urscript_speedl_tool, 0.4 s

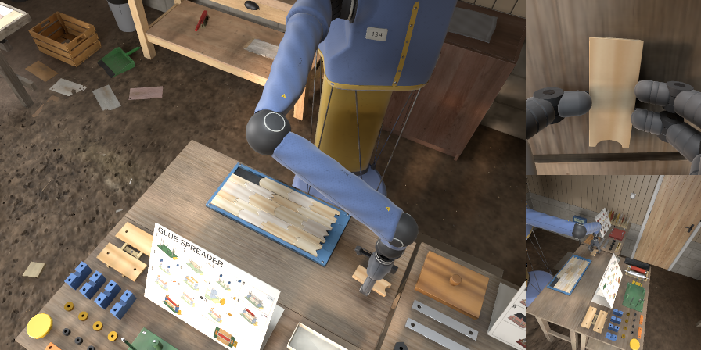R 349 1308 511, 0 100 0, 57 0 82, 38, tips 0 -32 159, 15 29 160, -15 29 160. Base. Camera 1326, -1 81 58, 100 1 0

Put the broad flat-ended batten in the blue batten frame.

speedl(in_tool([0.000, -0.001, -0.021, 0.00, 0.00, 0.00]), a=5)
rq_move(217)
set_thumb([0.000, 0.004, 0.000])
set_index([0.000, -0.003, 0.000])
set_middle([0.000, -0.003, 0.000])
set_base([0.000, 0.000, 0.000])
